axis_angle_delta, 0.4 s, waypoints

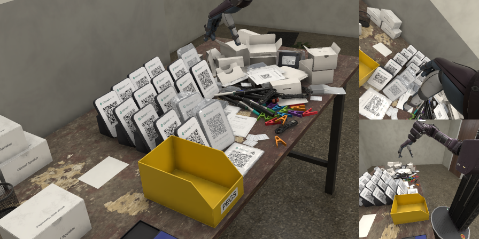R 540 -95 1140, 0 0 -100, 100 0 0, 78, tips 13 -10 103, 16 89 104, 3 72 104, -11 80 103, -23 84 88. Camera -38 801 1521, 56 -66 -50, -80 -60 -10

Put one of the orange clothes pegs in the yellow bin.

position: 0.0 0.0 0.0; rotation: -0.97 -0.26 -0.03 0.1; gripper: 6.0; index: -0.3 0.0 0.0; middle: 0.2 -3.5 -3.8; ring: 0.2 -4.7 -4.6; little: 0.5 -5.1 -3.7
